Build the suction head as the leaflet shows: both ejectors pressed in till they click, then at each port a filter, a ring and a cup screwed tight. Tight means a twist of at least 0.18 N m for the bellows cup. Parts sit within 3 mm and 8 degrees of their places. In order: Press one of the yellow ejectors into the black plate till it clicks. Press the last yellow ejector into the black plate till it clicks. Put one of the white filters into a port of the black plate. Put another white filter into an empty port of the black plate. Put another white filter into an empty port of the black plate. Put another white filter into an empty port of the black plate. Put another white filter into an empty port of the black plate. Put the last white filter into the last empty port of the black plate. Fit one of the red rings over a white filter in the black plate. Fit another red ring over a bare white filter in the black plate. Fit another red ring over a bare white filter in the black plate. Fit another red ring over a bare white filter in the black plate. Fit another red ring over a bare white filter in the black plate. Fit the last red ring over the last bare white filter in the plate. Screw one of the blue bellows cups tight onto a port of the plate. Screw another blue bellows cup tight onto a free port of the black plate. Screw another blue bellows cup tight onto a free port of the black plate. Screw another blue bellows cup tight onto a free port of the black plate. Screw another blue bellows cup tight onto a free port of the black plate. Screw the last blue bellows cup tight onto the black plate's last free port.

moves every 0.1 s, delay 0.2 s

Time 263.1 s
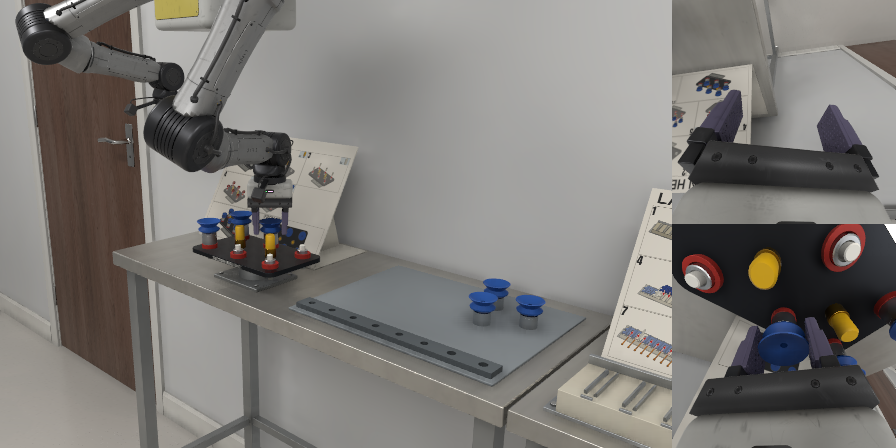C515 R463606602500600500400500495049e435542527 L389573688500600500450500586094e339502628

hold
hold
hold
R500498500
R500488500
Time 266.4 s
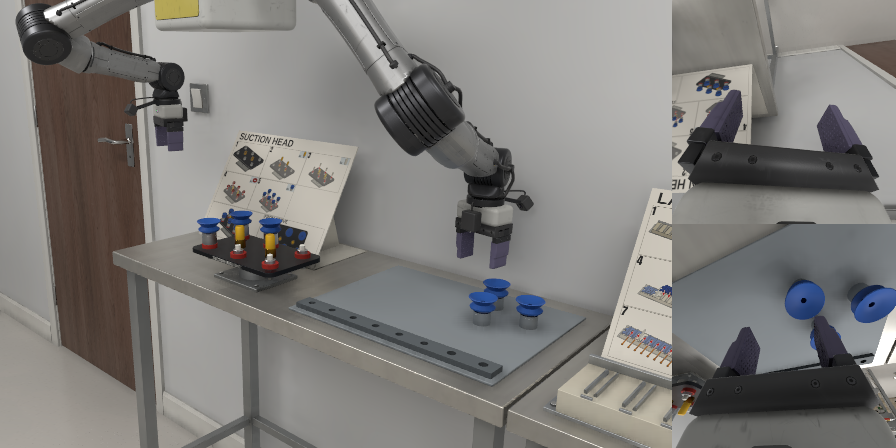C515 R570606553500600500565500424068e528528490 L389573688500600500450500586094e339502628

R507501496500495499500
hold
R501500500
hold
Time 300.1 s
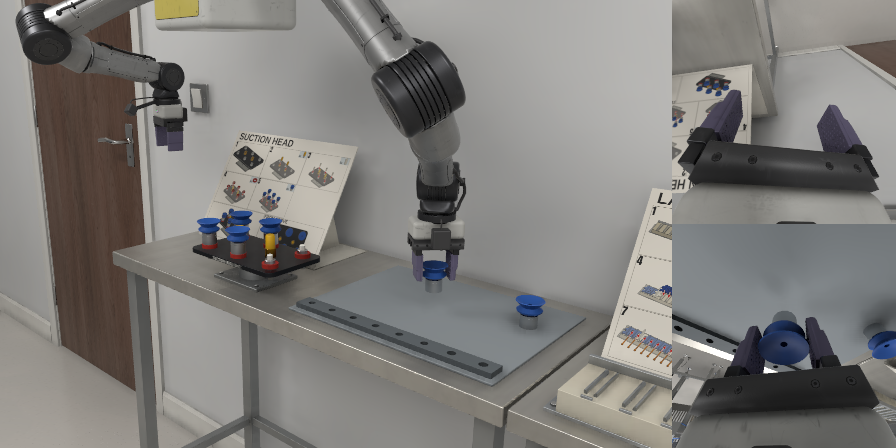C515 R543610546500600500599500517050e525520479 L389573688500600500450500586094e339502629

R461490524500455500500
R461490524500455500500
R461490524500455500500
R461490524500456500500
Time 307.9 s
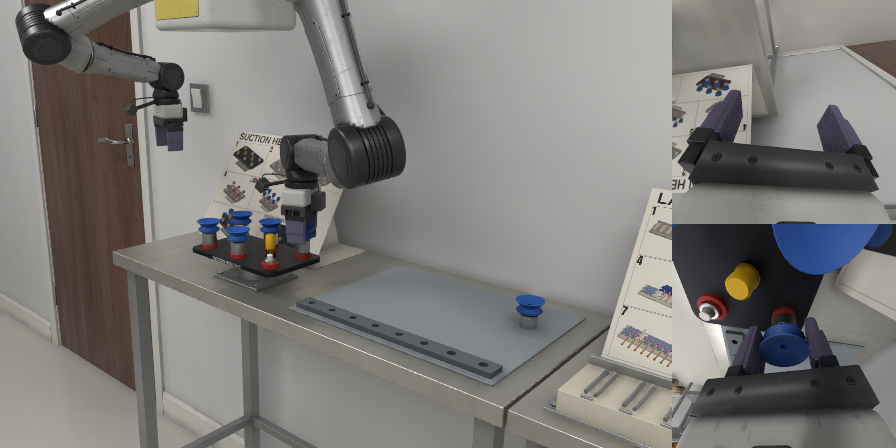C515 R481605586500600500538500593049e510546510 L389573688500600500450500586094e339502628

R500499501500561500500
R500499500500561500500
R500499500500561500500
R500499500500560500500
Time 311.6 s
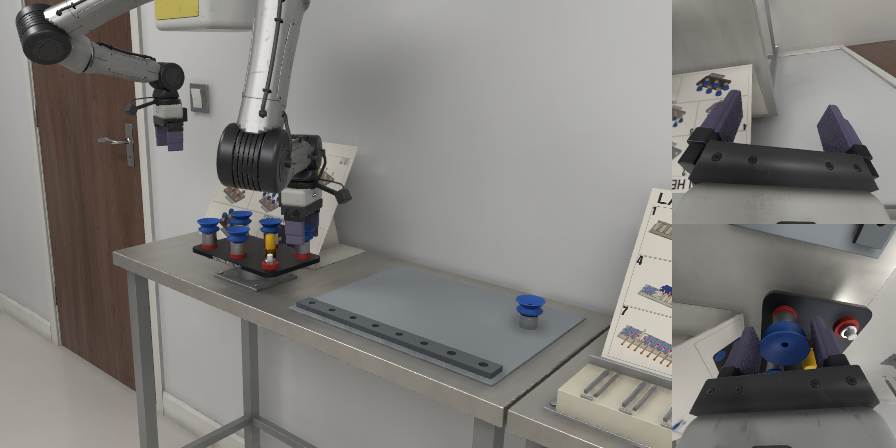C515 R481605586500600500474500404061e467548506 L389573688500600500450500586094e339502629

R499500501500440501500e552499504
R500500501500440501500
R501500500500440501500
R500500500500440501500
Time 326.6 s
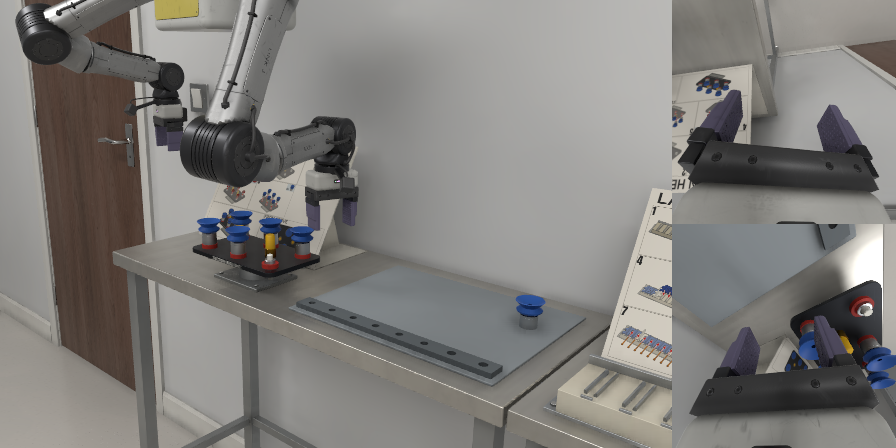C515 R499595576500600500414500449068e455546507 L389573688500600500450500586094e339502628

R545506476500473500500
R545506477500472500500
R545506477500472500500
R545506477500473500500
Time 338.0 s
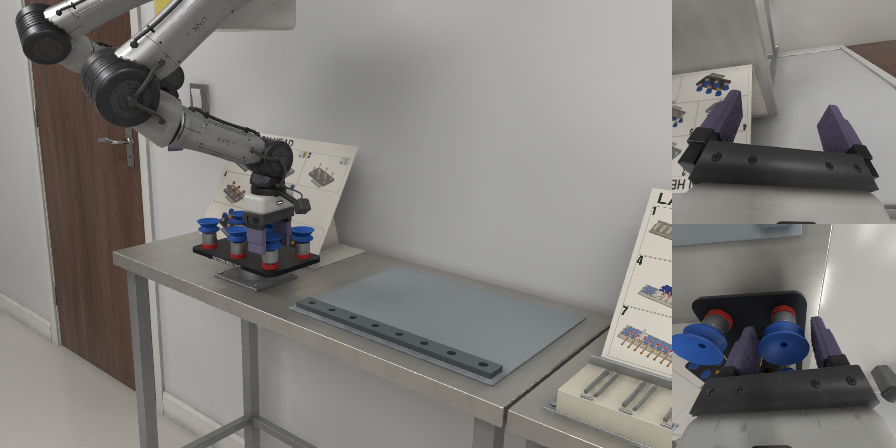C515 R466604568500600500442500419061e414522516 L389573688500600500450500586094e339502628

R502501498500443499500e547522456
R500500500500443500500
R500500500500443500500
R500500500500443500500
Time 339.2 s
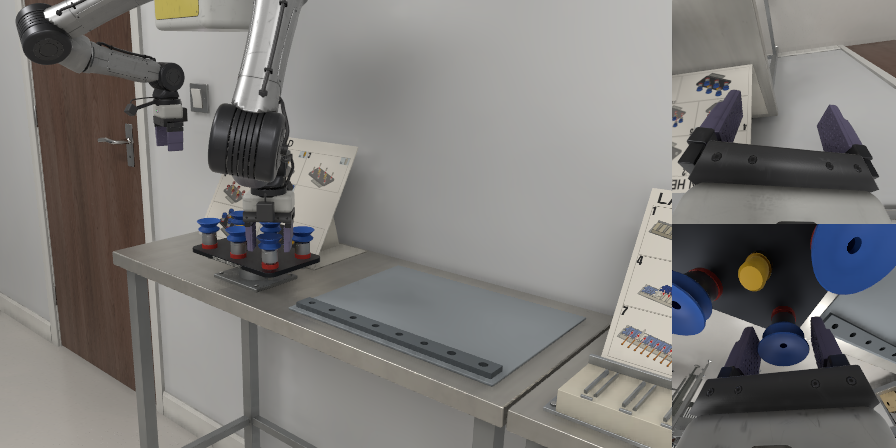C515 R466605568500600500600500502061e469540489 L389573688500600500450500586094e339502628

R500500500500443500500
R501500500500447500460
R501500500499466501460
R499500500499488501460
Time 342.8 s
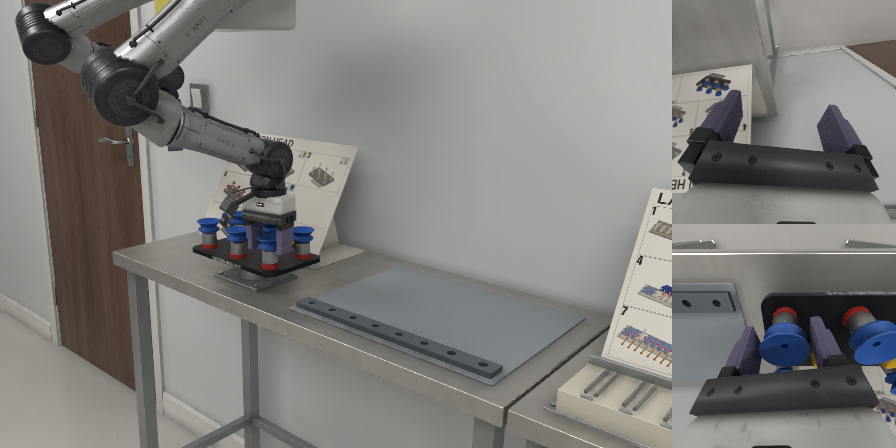C515 R466605568500600500415500553060e413522517 L389573688500600500450500586094e339502628

hold
R500499501500475500500e517510479
R500499502500451500500
R501499499500440500500e548523455
R500500500500439501500
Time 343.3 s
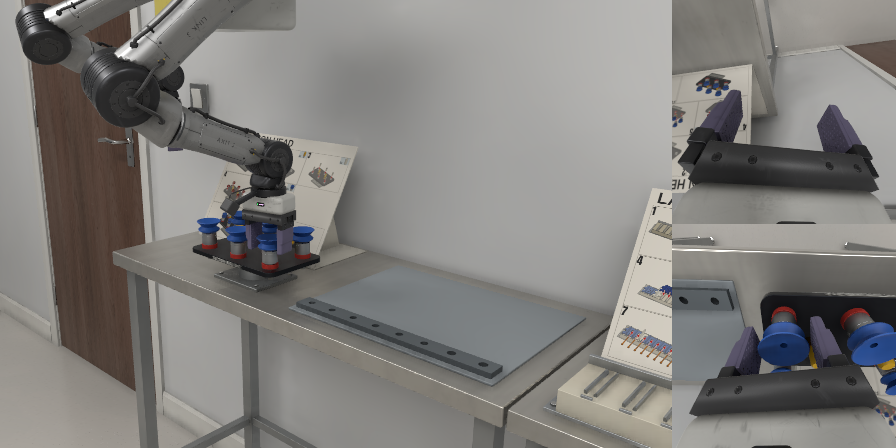C515 R466605569500600500409500542060e415524514 L389573688500600500450500586094e339502629

R500500500500439501500e556520465
R499500500500440500500
R500500499500440500500e559517478
R500501500500440501500
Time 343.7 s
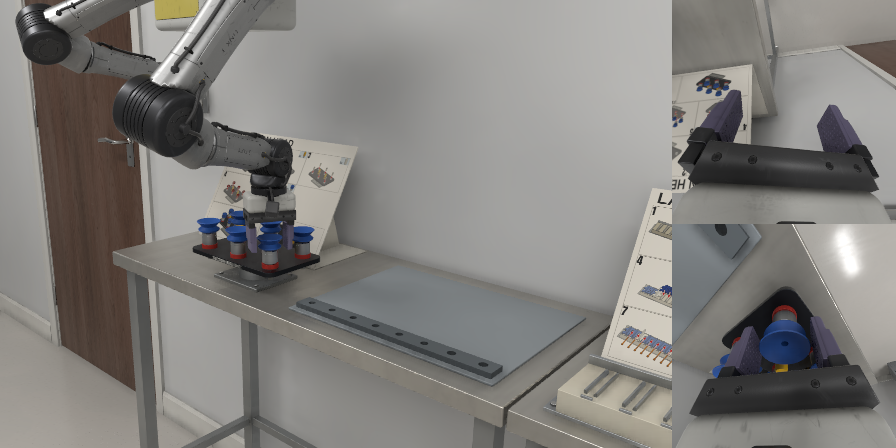C515 R466604569500600500410500457060e436533497 L389573688500600500450500586094e339502629

R501500500500440501500
R500500500500440500500e556511495
R500500500500440500500
R501500500499440500500
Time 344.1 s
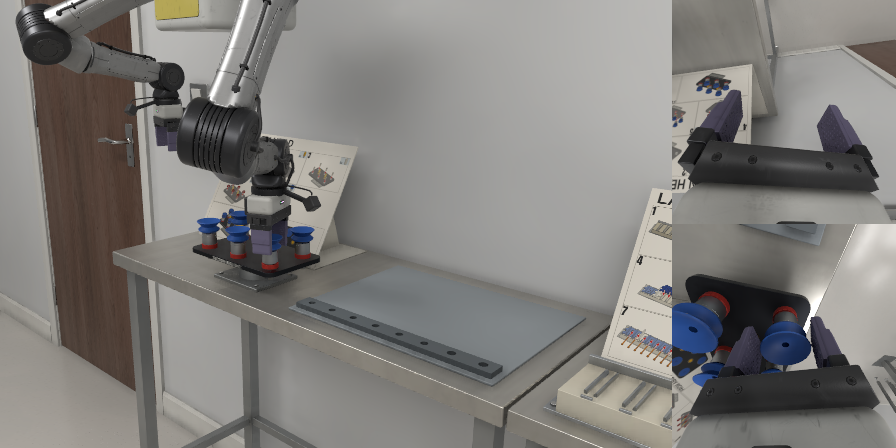C515 R466604569500600500476500403060e459539489 L389573688500600500450500586094e339502628

R500500500499440501500e550506507
R499501500500440501500
R501500500500440501500
R500500500500440501500
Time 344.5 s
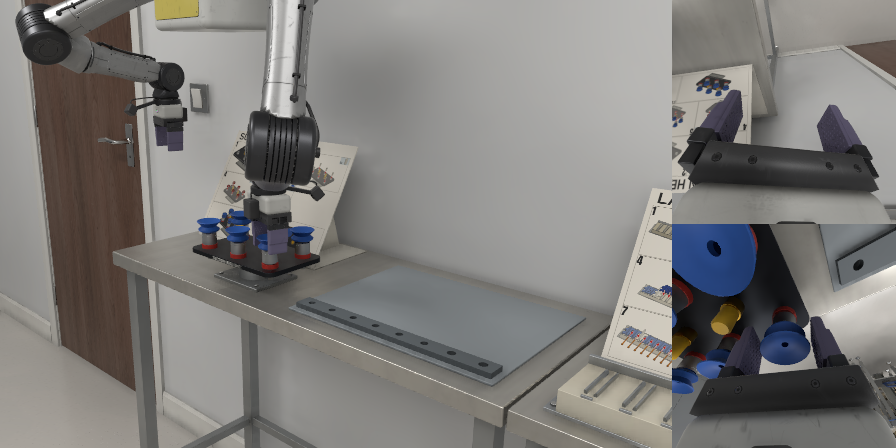C515 R466604569500600500560500420060e481542490 L389573688500600500450500586094e339502628

R500500501500440500500e542501518
R500500501500440500500
R500500500500440500500
R500500500499440501500
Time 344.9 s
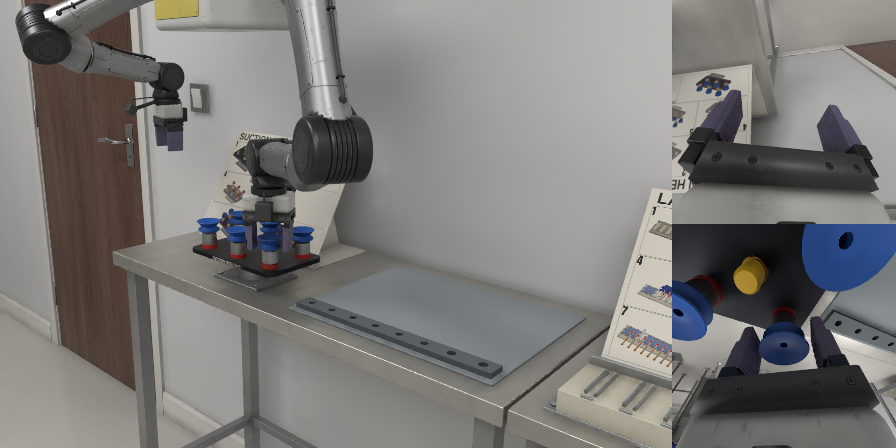C515 R466604569500600500600500496060e499543495 L389573688500600500450500586094e339502628

R500500500500440500500e536498527
R500500501500444500460
R500500500500465500460
R500500500499487501460
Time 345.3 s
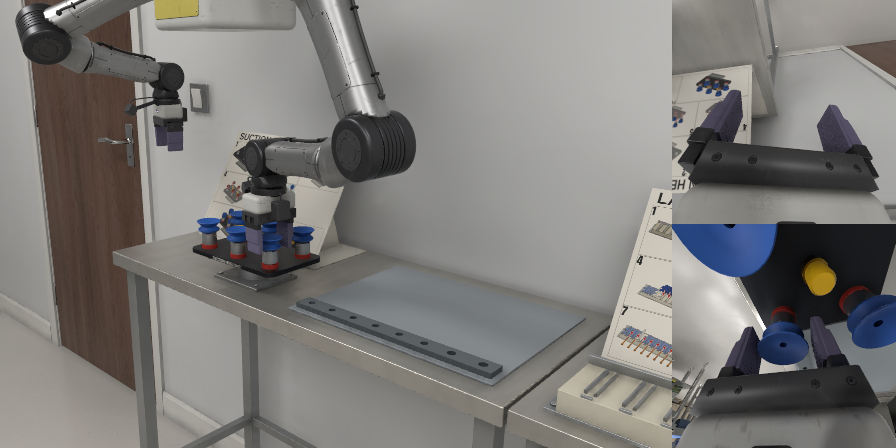C515 R466604569500600500567500574060e515543505 L389573688500600500450500586094e339502628

R499500499499498501460
R500500501500500500460
R500500501500501500490
R500500501500505500490
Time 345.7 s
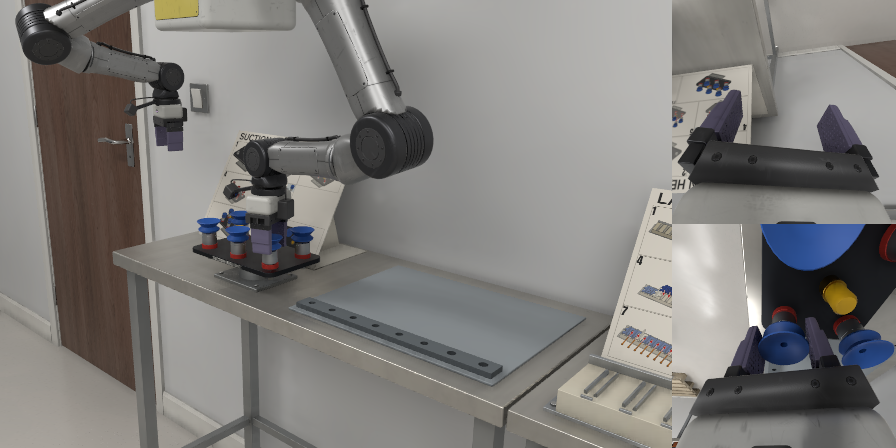C515 R466605568500600500540500592049e520542509 L389573688500600500450500586094e339502628

R500500501500525500490
R500500501500547500500
R500500501500558500500
R500500501500560500500e466502477
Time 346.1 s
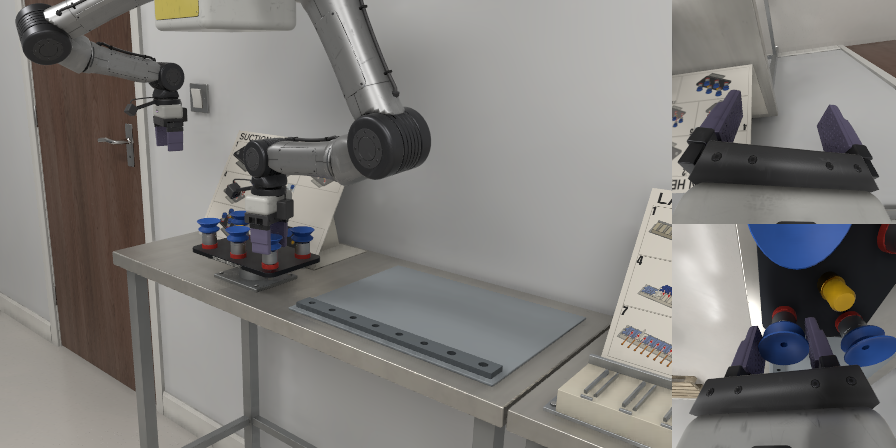C515 R466605568500600500553500585049e517542507 L389573688500600500450500586094e339502628

R500500501500560500500
R500500501500560500500
R500500501500560500500
R500500501500560500500e461498486
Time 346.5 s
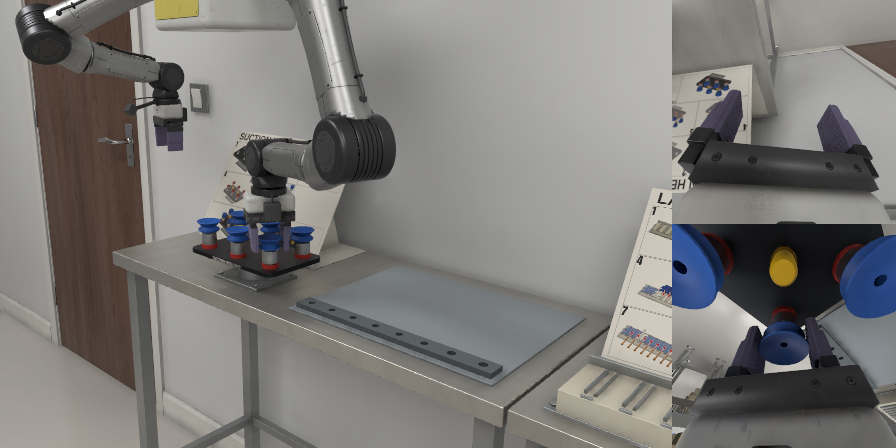C515 R466605568500600500599500515049e503543497 L389573688500600500450500586094e339502628

R500500501500561500500
R500500501500561500500
R500500501500560500500e453496492
R500500501500560500500
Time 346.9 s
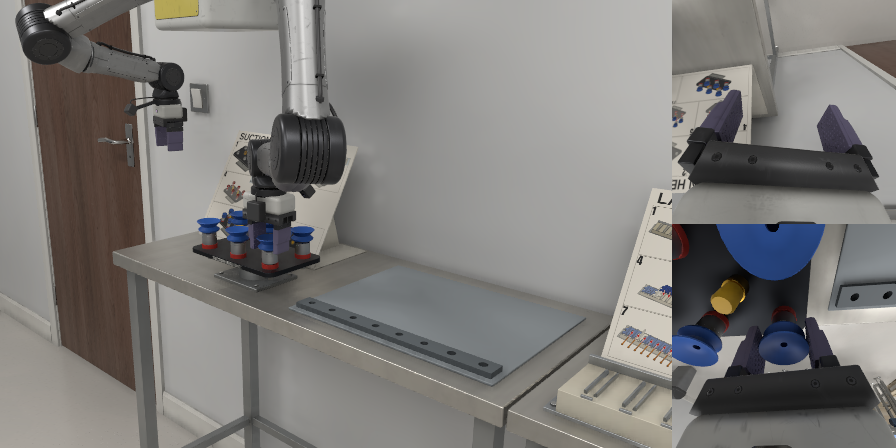C515 R466605568500600500574500433049e485542491 L389573688500600500450500586094e339502628

R500500501500560500500e450493500
R500500501500560500500
R500500501500560500500e446489508
R500500501500560500500
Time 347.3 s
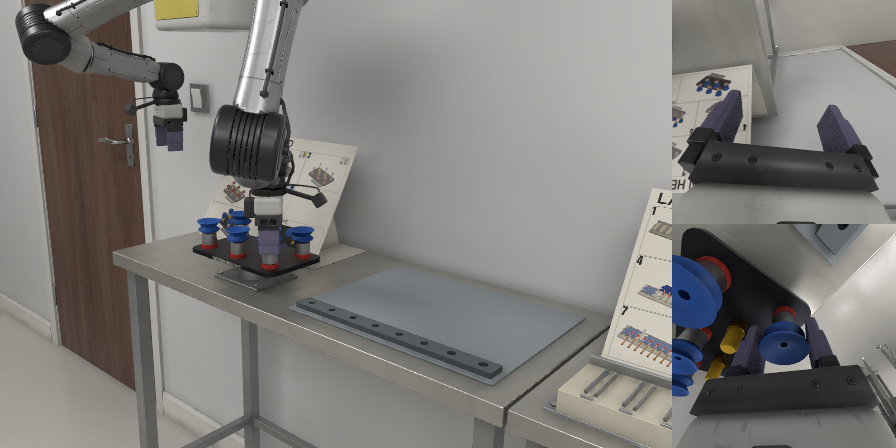C515 R466605568500600500495500400049e465540489 L389573688500600500450500586094e339502628

R500500501500560500500e445485519
R500500501500560500500
R500500501499560500500e446482530
R500500501499560500500
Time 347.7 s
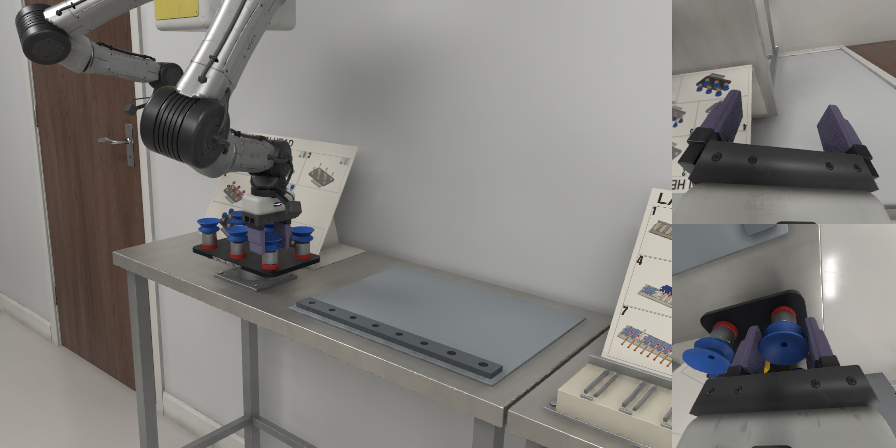C515 R466605568500600500420500440049e441534494 L389573688500600500450500586094e339502628

R500500501500560500500e452480542
R500500501500556500512
R500500501500536500500
hold
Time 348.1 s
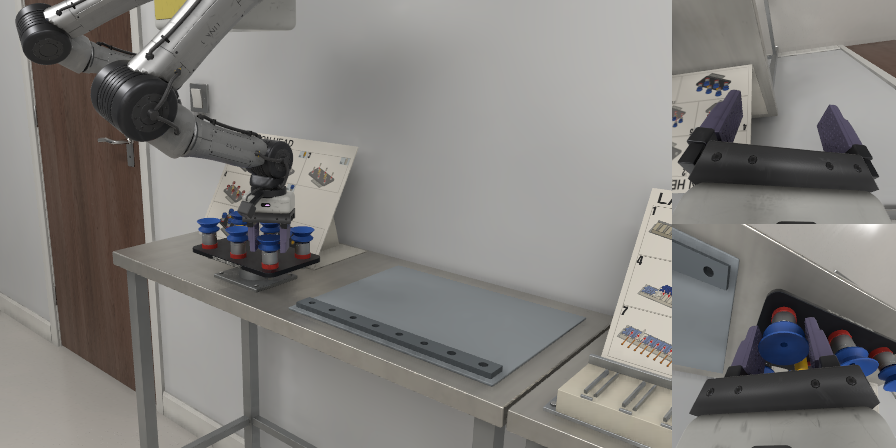C515 R466605568500600500403500524049e419526510 L389573688500600500450500586094e339502628

hold
hold
hold
hold
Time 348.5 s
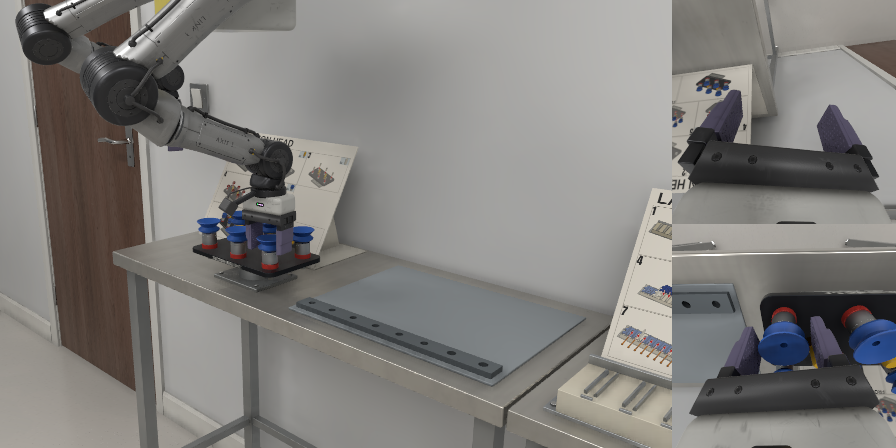C515 R466605568500600500416500554061e413522518 L389573688500600500450500586094e339502628

hold
R500500500500476500500e519511476
R500500500500451500500
R501500498500440500500e548522454
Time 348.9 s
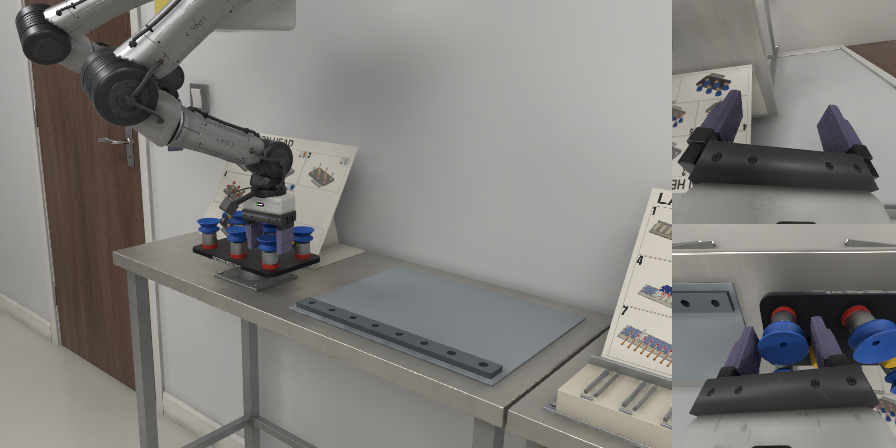C515 R466605569500600500414500551061e413522518 L389573688500600500450500586094e339502628

R500500500500439501500
R500500500500439501500e556520465
R500500500500440500500
R500500499500440500500e559517478
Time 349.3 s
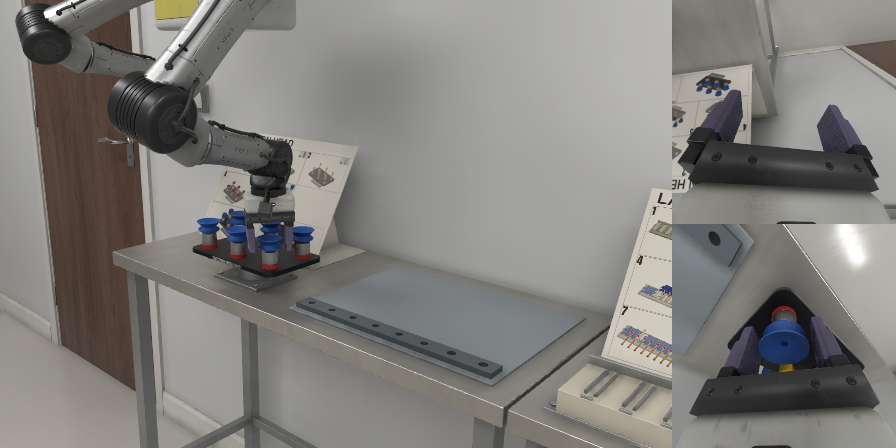C515 R466605569500600500405500468061e430531501 L389573688500600500450500586094e339502629

R500500500500440501500
R501500500500440501500
R500500500500440501500e556511495
R499500500500440500500
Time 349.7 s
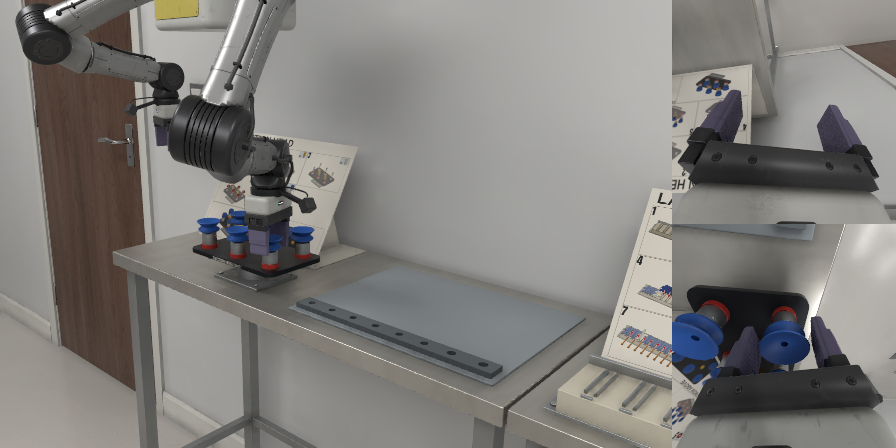C515 R466605568500600500465500406061e454538490 L389573688500600500450500586094e339502629

R501500500500440500500
R500500500500440501500e550506507
R500500500500440501500
R501500500500440500500
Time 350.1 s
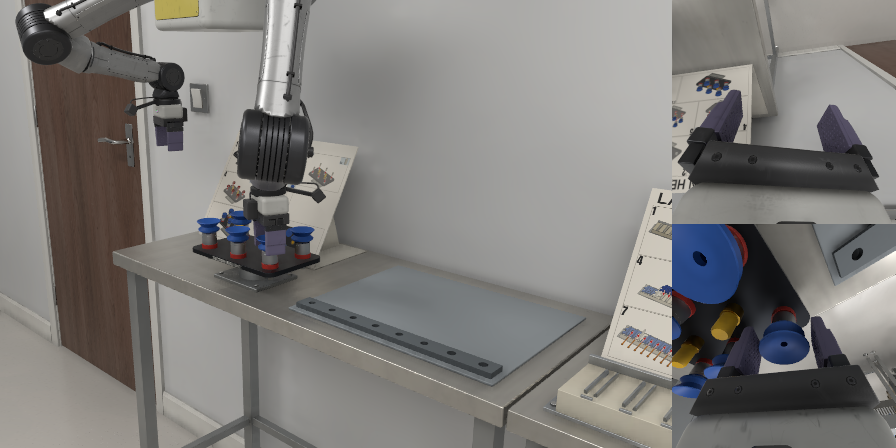C515 R466605568501600500550500413061e476541489 L389573688500600500450500586094e339502628

R500500501500440500500e543503516
R500500501499440500500
R501500501499440500500
R499500500500440501500
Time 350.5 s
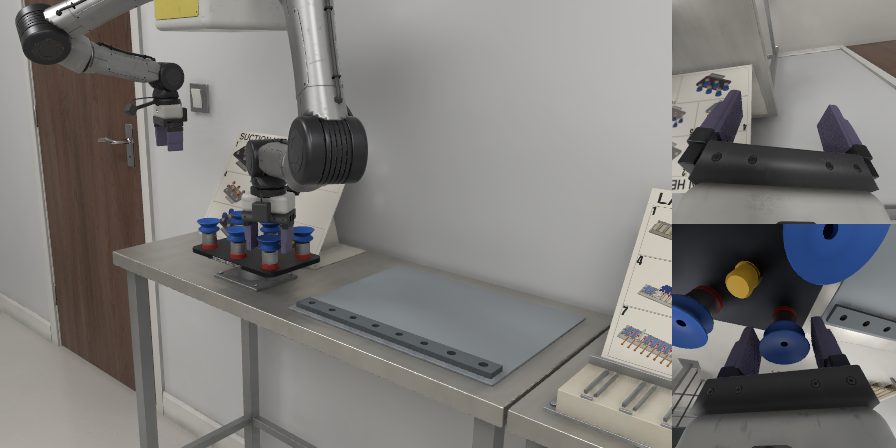C515 R466605568501600500599500484061e495543493 L389573688500600500450500586094e339502629

R499501500500440501500e537497524
R500500500500440500500
R501500501500444500460
R500500500499465500460
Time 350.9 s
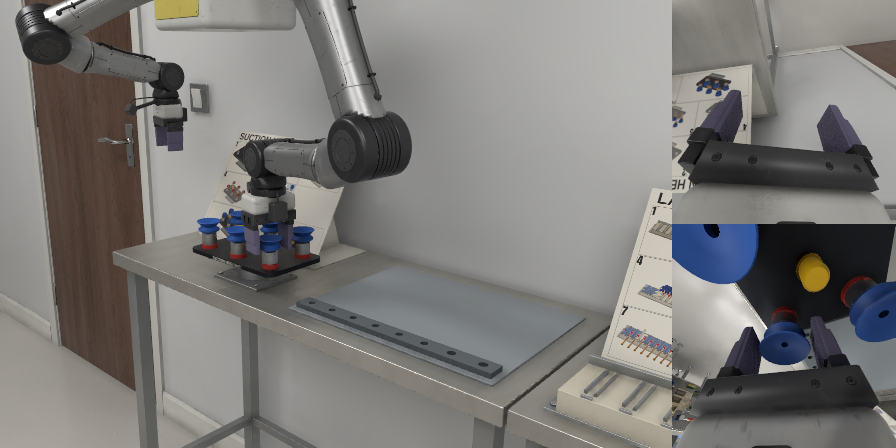C515 R466605568500600500575500566061e511543502 L389573688500600500450500586094e339502629

R500500500500487500460
R499500500500498501460
R500500500500500501460
R500500500500501500490
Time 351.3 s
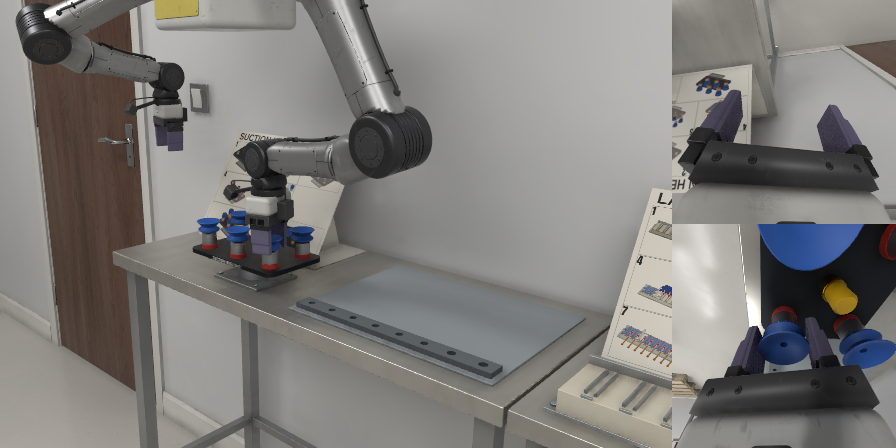C515 R466605568500600500541500591049e519542509 L389573688500600500450500586094e339502628

R500500500500505500490
R500500500500525500490
R500500501500547500500e476504480
R500500501500559500500
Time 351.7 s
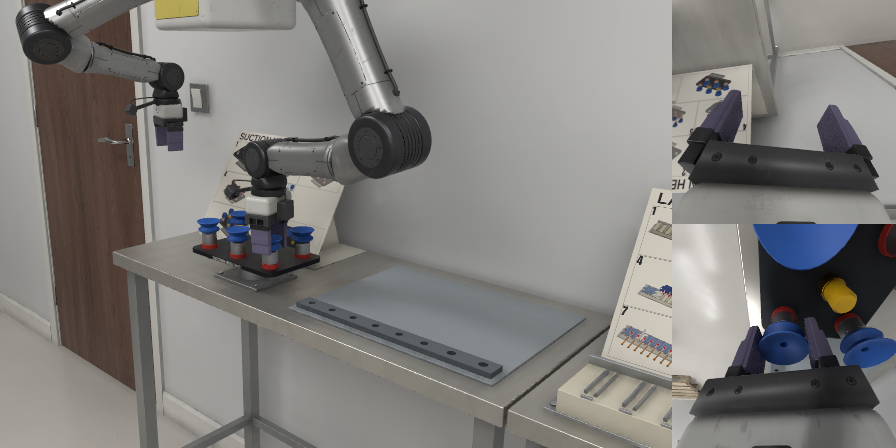C515 R466605568500600500547500588049e519542508 L389573688500600500450500586094e339502628

R500500501500561500500
R500500501500561500500
R500500501500561500500e463500481
R500500501500561500500
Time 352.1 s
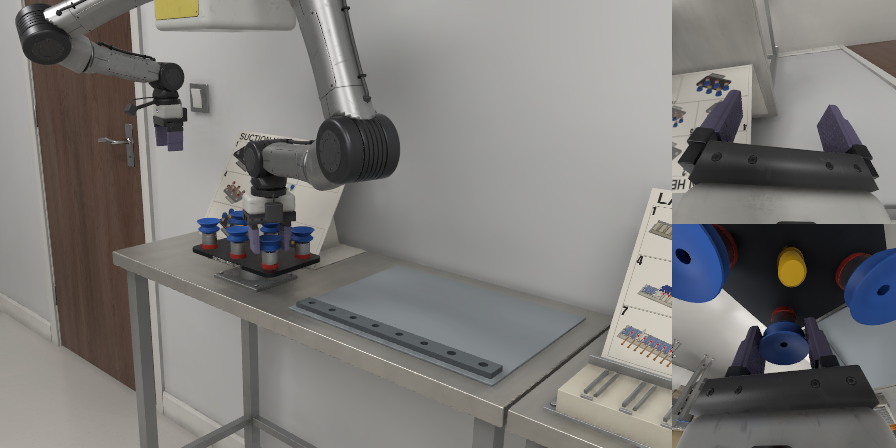C515 R466605568500600500597500524049e506543499 L389573688500600500450500586094e339502628

R500500501500561500500
R500500501500561500500
R500500501500561500500e457496490
R500500501500561500500
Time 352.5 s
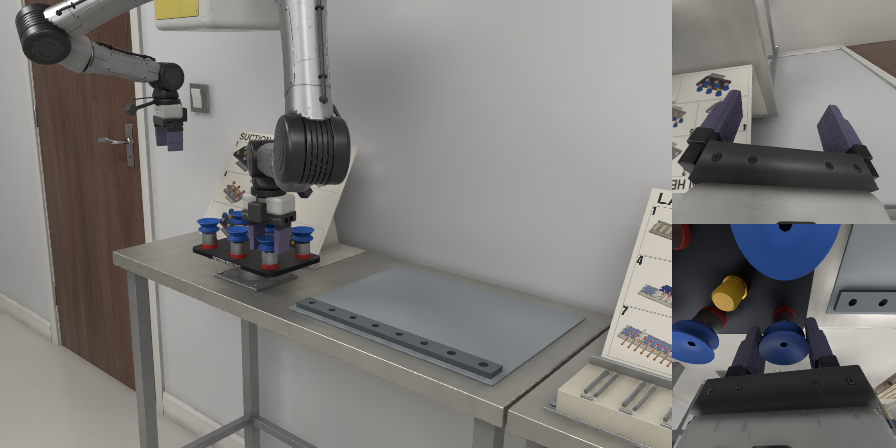C515 R466605568500600500579500439049e489543492 L389573688500600500450500586094e339502628

R500500501500561500500
R500500501500561500500e449492499
R500500501500561500500
R500500501500561500500
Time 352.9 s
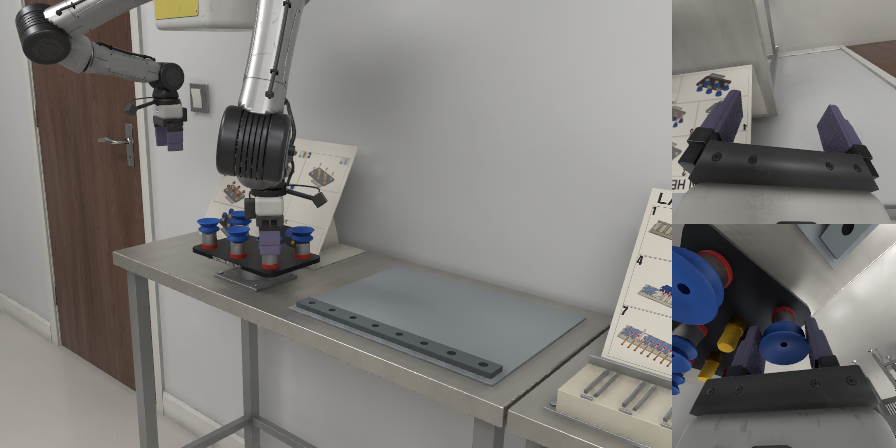C515 R466605568500600500502500400049e469540489 L389573688500600500450500586094e339502628

R500500501500560500500e444487513
R500500501500560500500
R500500501500561500500e445483525
R500500501500561500500
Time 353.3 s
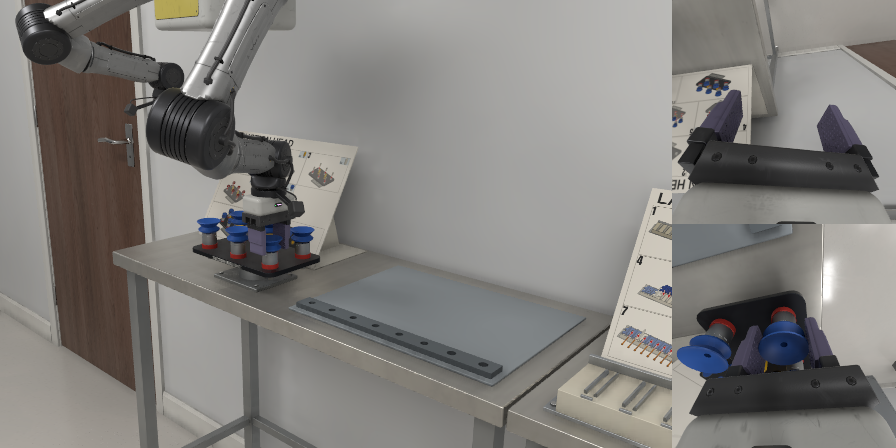C515 R466605568500600500424500435049e446536493 L389573688500600500450500586094e339502628

R500500500500558500500e451481535
R500500500500547500500
R500499500499533500500e476489524
R500499500499518500500
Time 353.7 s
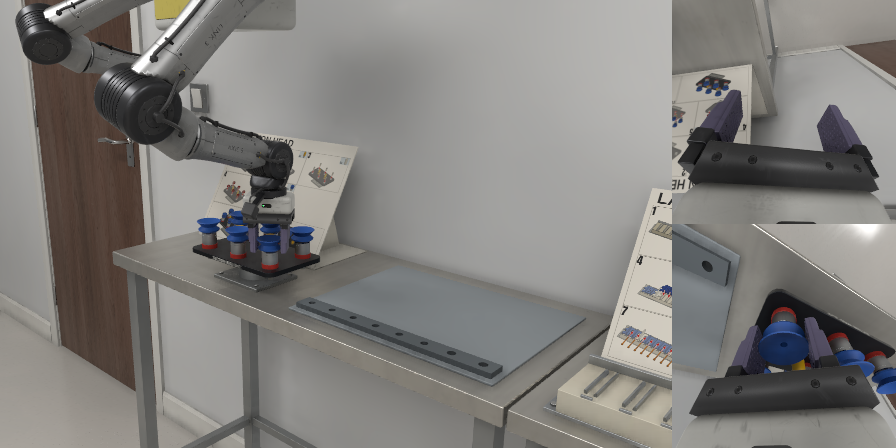C515 R466605568500600500401500516049e424528506 L389573688500600500450500586094e339502628

hold
hold
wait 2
R500499500500502500512
hold
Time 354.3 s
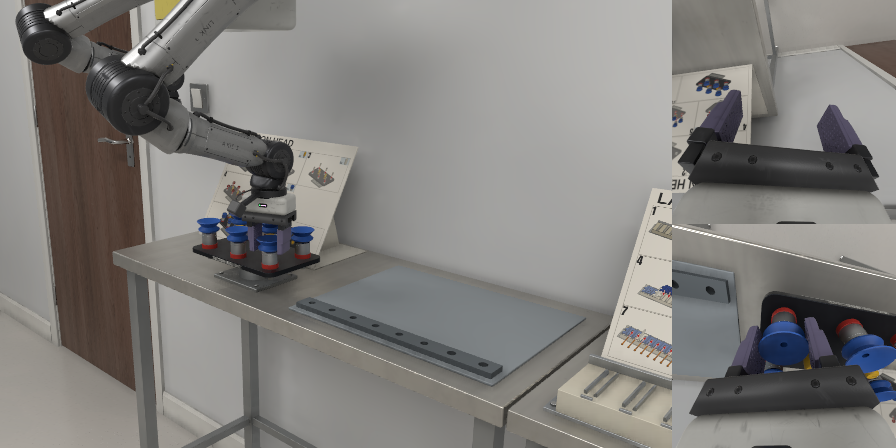C515 R466605568500600500407500536049e418525512 L389573688500600500450500586094e339502628

hold
hold
hold
hold
R500493500
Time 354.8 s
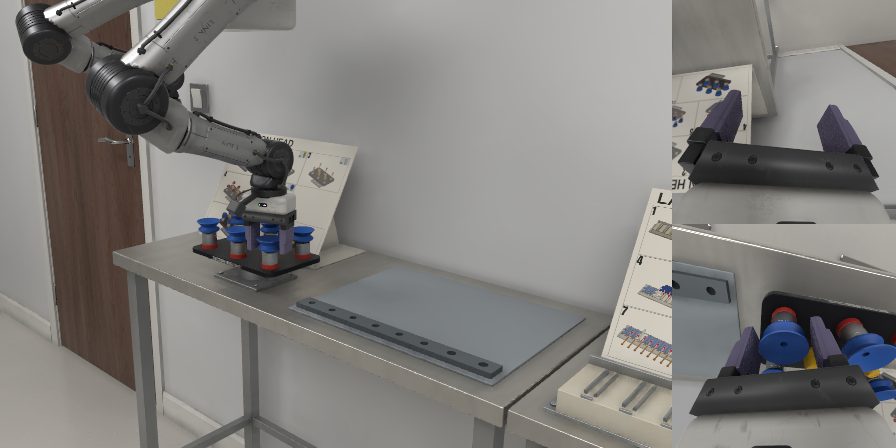C515 R466605568500600500407500537061e418525512 L389573688500600500450500586094e339502628

R500480500
R498471500500494500514
R495469500500483500500e502494482
R493473500500468500500e515501471
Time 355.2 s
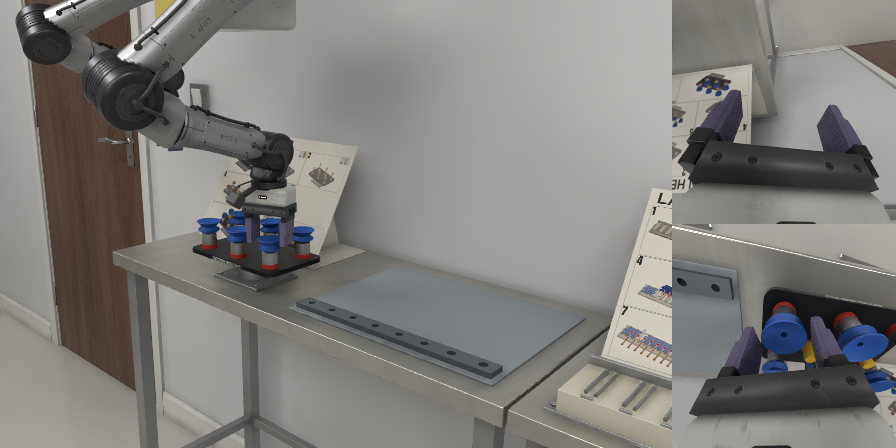C515 R466599568500600500407500536061e416523512 L389573688500600500450500586094e339502628

R493480499500455500500e529509465
R493486500500448500500e538515464
R492488500500446500500e543517468
R491489499500445500500e545516473
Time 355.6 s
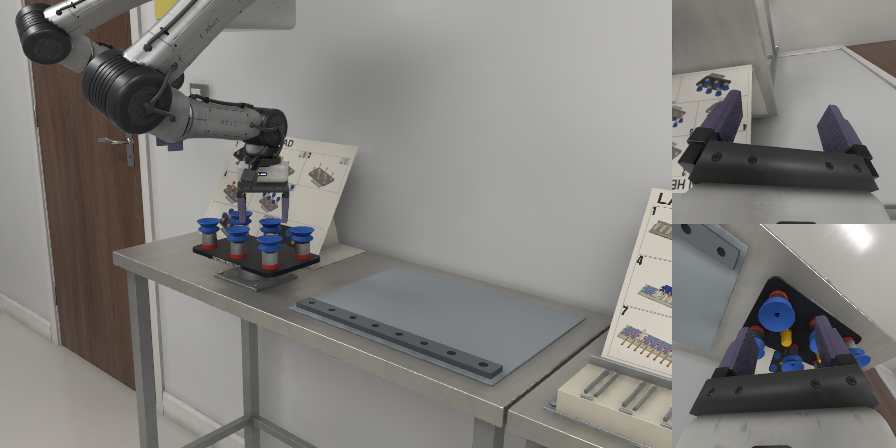C515 R463589568500600500401500486074e421523502 L389573688500600500450500586094e339502629

R491489499500445501500e545515479
R491489499500446501500e545516484
R490489500500446501500e544516490
R490489499500446500500e543515494
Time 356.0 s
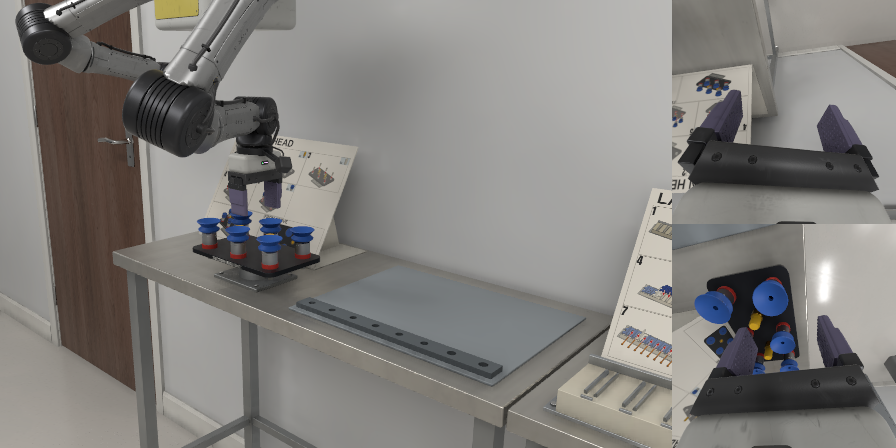C515 R459584568500600500441500419075e439530490 L389573688500600500450500586094e339502629

R491488500500445500500e542514499
R491489500500446501500e539513503
R491489500500449501500e536513507
R492491499499456500500e530511508
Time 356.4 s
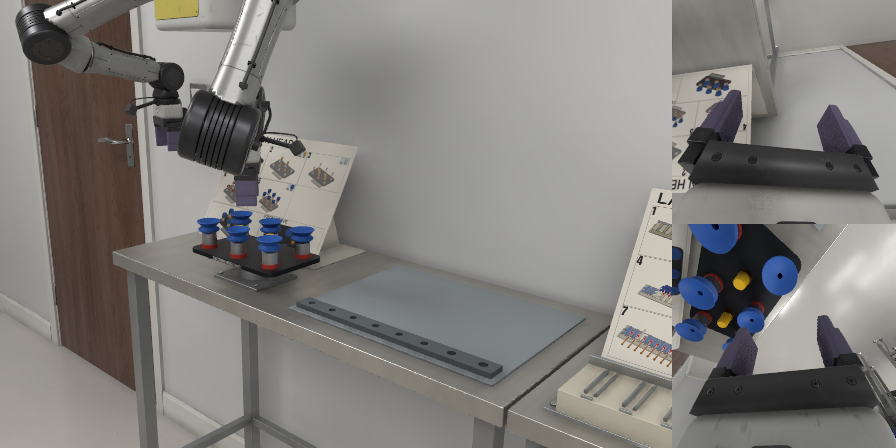C515 R455579568501600500517500402075e457536486 L389573688500600500450500586094e339502628

R494493500499467500500e522509508
R496495500500478501500
R498498500500488501500
R499499500500495500500
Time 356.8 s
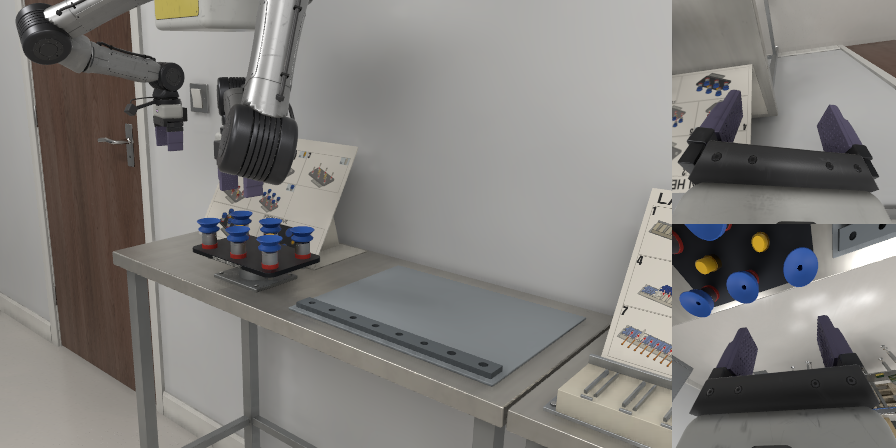C515 R452576568500600500568500427075e470541489 L389573688500600500450500586094e339502628

R499500500500498500500
hold
R500500500
hold
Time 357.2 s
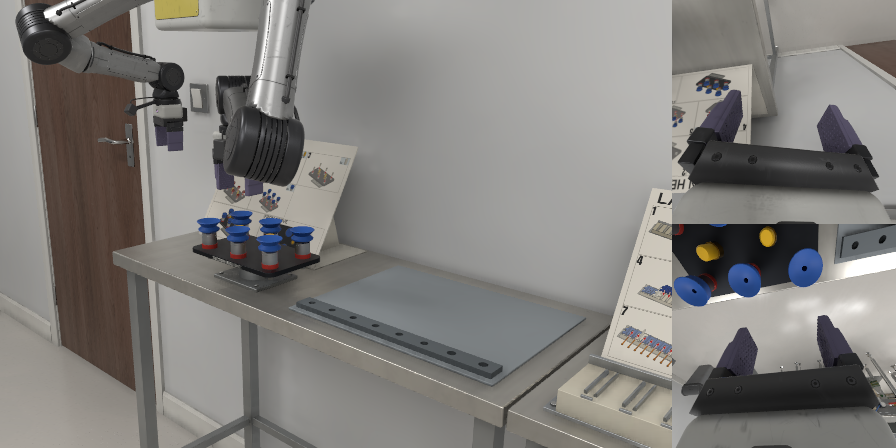C515 R452575568500600500574500433075e472541490 L389573688500600500450500586094e339502628

hold
hold
hold
hold
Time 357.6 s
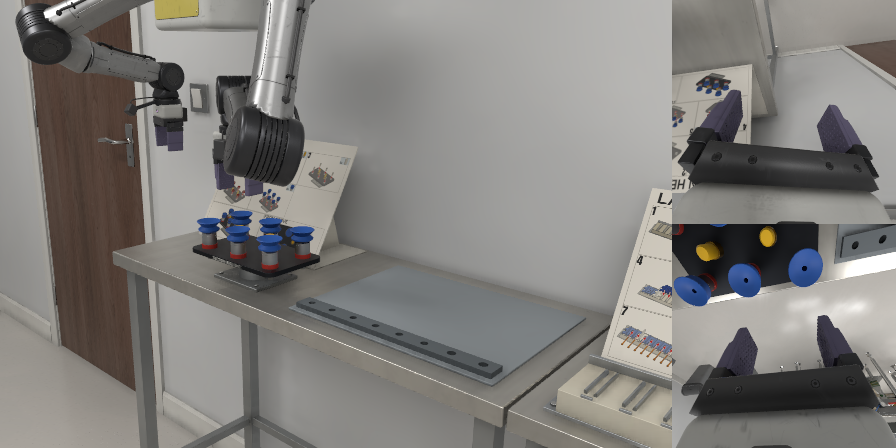C515 R452575568500600500574500433075e472541490 L389573688500600500450500586094e339502628

hold
hold
hold
hold
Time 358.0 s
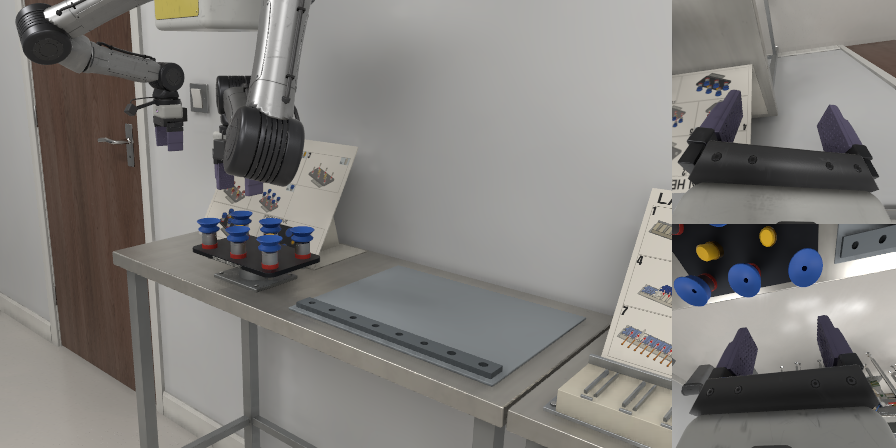C515 R452575568500600500574500433075e472541490 L389573688500600500450500586094e339502628

done
